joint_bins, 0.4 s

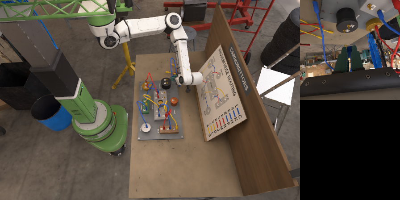R joints -24 88 125 103 77 101 -26, 699 15 177, -49 59 -64, -78 -63 1, 12. Torso joints 565. Base. Camera 593 -786 1125, -5 55 -84, 100 0 -7

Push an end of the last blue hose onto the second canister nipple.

131 110 145 105 121 135 127 1 127 128 128 128
